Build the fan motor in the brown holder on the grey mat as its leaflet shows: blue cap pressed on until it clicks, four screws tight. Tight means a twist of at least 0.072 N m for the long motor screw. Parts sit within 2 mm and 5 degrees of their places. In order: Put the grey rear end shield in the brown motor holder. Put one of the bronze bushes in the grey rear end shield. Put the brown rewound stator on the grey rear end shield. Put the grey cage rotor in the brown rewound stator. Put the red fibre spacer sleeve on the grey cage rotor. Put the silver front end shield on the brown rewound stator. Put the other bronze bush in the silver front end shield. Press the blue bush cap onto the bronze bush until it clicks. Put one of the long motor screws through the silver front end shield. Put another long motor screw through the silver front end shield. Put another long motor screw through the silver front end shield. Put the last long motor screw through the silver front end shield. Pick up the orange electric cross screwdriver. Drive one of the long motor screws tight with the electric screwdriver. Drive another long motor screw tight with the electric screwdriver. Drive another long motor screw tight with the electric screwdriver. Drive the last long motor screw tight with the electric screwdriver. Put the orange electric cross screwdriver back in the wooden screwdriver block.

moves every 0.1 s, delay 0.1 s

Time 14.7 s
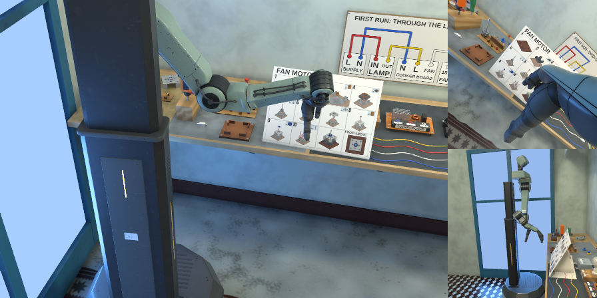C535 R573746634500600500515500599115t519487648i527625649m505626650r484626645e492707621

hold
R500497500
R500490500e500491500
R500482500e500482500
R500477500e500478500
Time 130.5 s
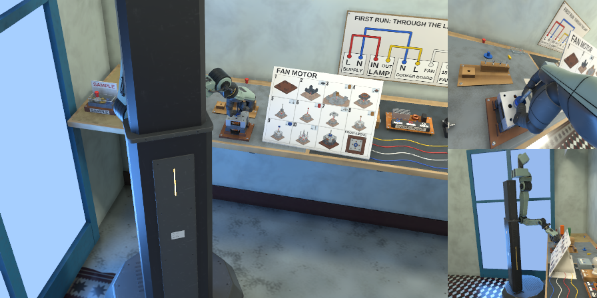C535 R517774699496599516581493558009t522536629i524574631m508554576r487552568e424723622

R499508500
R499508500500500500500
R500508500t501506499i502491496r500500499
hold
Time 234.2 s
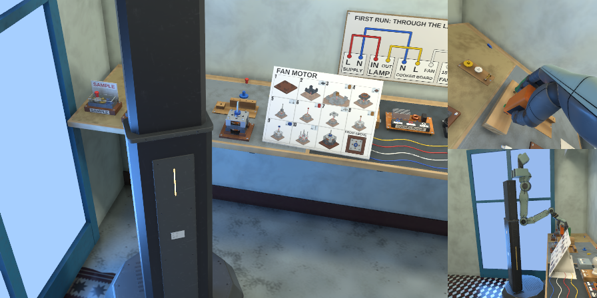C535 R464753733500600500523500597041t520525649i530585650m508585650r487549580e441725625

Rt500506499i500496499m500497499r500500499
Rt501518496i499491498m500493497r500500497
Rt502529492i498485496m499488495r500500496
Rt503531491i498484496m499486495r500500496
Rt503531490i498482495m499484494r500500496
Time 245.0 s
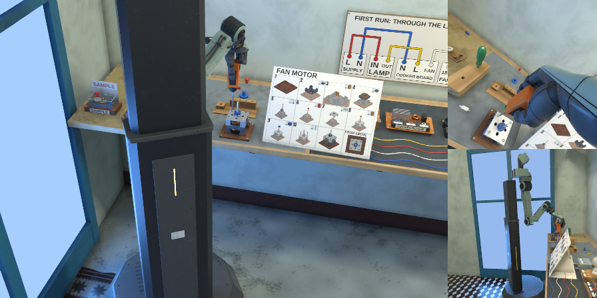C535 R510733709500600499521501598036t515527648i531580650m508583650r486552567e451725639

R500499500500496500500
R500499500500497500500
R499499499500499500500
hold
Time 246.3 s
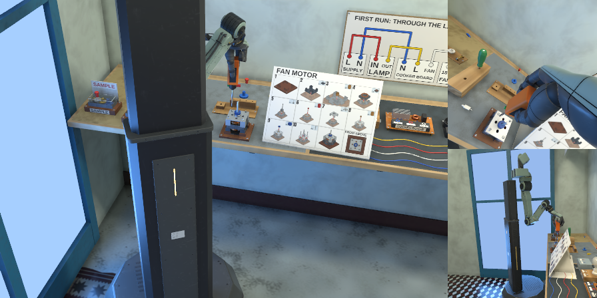C535 R510729706499600499525501597035t513527648i531580650m509583650r486552567e451725639

R496498483499515500500
R496500484499514500500
R497502486500512499500
R497504488500510499500t503531491
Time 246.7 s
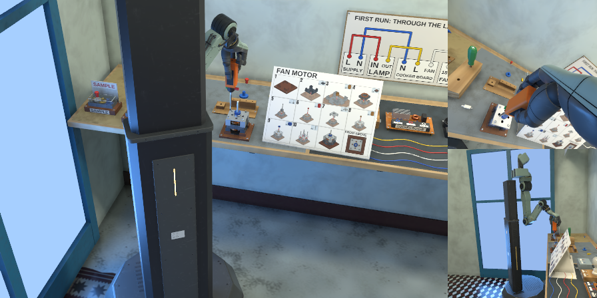C535 R508728699499600499545501589035t513527648i531580650m509583650r486552567e444726635

R498505492499507500500
R498506495499505500500
R500504497
hold
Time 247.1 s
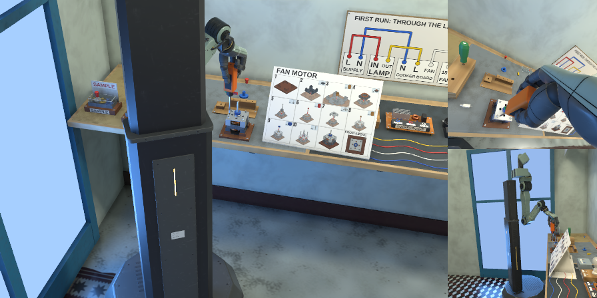C535 R507731695499600499556501583035t513527648i531580650m509583650r486552567e438725631

R500500500
hold
hold
R499499501501500500500
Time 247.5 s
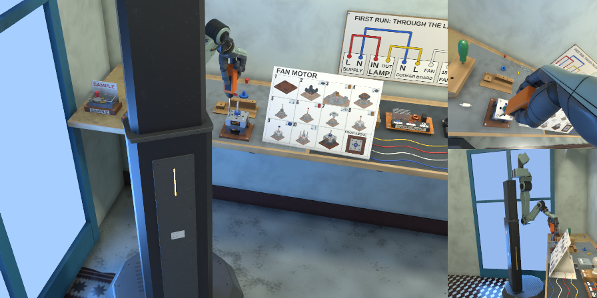C535 R507732694499600499556502583035t513527648i531580650m509583650r486552567e437725630

R499500502
R498500502501500500500
R498501501501500500500
R499501500501500500500
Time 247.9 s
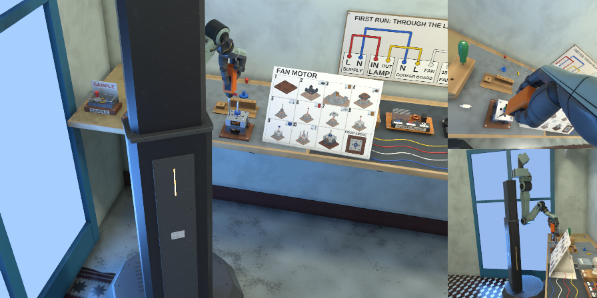C535 R507732695499600500556501583035t513527648i531580650m509583650r486552567e436725630

R500502500
R500503500
R500504500
R499505500500501500500
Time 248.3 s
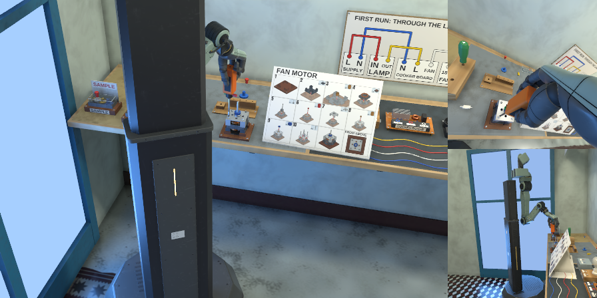C535 R507733695499600501556500583035t513527648i531580650m509583650r486552567e435725629

R499505500
R500507500
R500508500
R500508500
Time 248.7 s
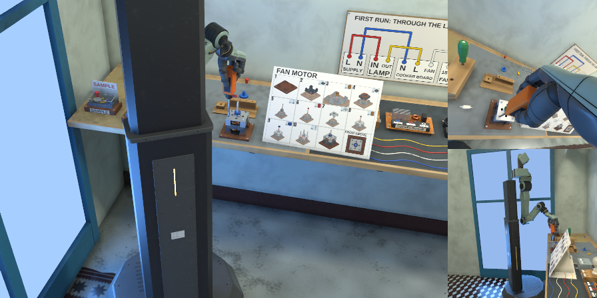C535 R506734695499600501557499582035t512527648i531579650m509583650r486552567e434725628

hold
Rt509532491
R500508500
hold
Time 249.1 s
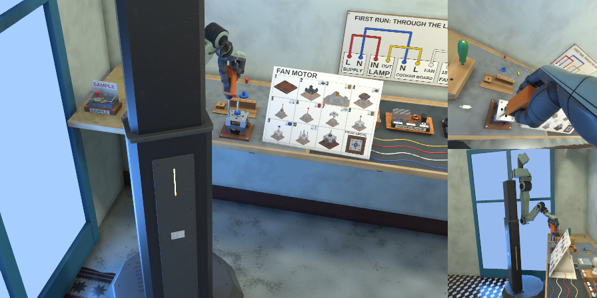C535 R506734695499600501557499582035t513527648i531579650m509583650r486552567e434725628

hold
hold
hold
hold
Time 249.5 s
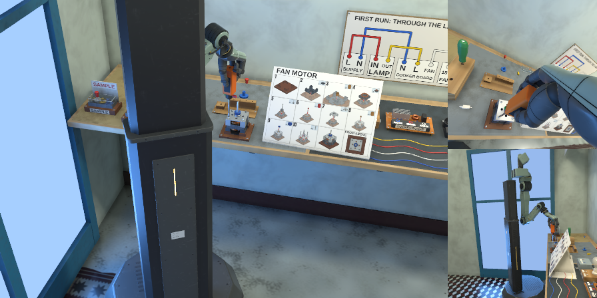C535 R507734695500600501557499582035t515527648i531580650m509583650r486552567e434725628

R500507500500501500500
hold
R499507500t505532491
hold
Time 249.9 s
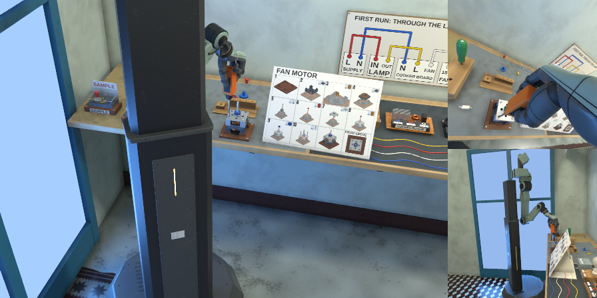C535 R507734695500600501557499582035t515527648i531580650m509583650r486552567e434725628

hold
hold
hold
hold
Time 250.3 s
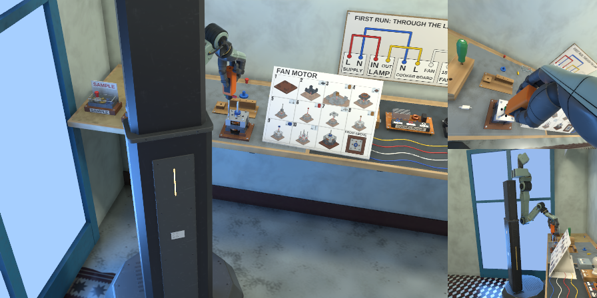C535 R506735695500600501557499582035t514527648i531580650m509583650r486552567e433725628

hold
hold
R500506500
hold
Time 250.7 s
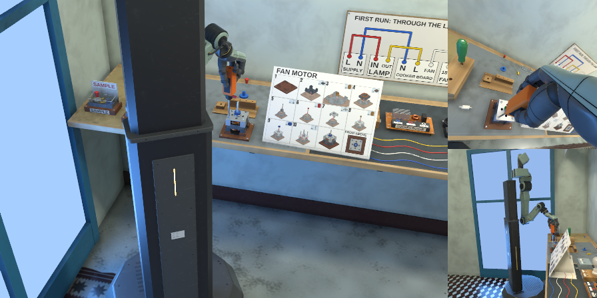C535 R506735695500600501557499582035t514527648i531580650m509583650r486552567e433725628

hold
hold
R500506500500501501500t505531492
hold
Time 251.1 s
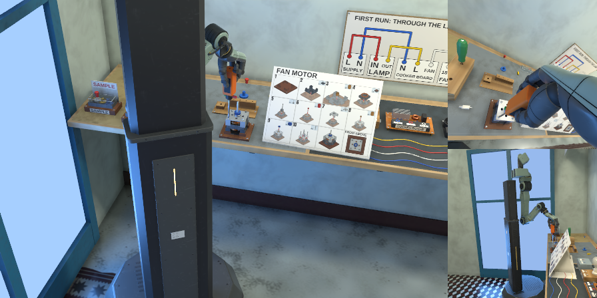C535 R506735695500600501557499582035t513527648i532579650m509583650r486552567e433725628

R500506500
hold
Rt509532492i497489497
hold
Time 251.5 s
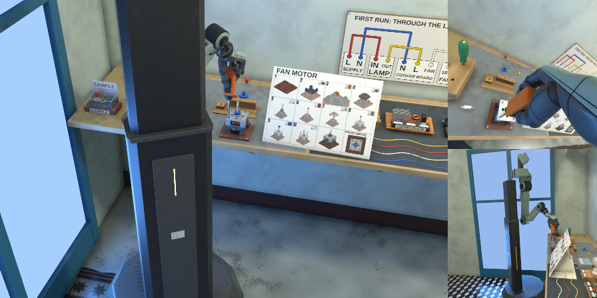C535 R506735696498600501556500583035t510526648i532577650m510583650r486553567e434725628

hold
R501507500t511533491i498489496
hold
hold
R501507500500503499500
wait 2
R501507499499503499500
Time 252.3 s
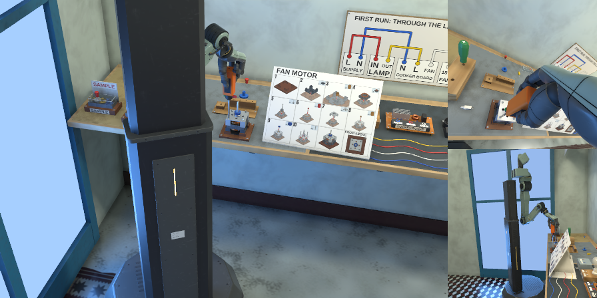C535 R506735696498600502557500582035t510526648i531577649m510583649r486553567e434725628

hold
R502507500500503499500t512533491
hold
R501508499
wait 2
